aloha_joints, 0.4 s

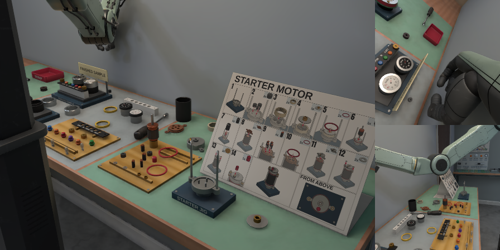R joints -37 52 56 18 -85 -44, 632 499 178, 5 -15 -99, 14 98 -14, 8, tips 22 37 129, 24 76 130, 8 52 89, -14 49 80. Torso joints 715. Base. Camera -421 -728 580, 72 55 -42, 61 -80 -1
[-0.647, 0.914, 0.979, 0.310, -1.487, -0.775, 0.07, 0.022, 0.037, 0.129, 0.024, 0.076, 0.130, 0.008, 0.052, 0.089, -0.014, 0.049, 0.080, 0.715, 0.000, 0.000, 0.000]

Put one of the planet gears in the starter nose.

[-0.647, 0.922, 0.993, 0.310, -1.507, -0.768, 0.07, 0.022, 0.037, 0.129, 0.024, 0.076, 0.130, 0.008, 0.052, 0.090, -0.014, 0.048, 0.080, 0.671, 0.000, 0.000, 0.000]
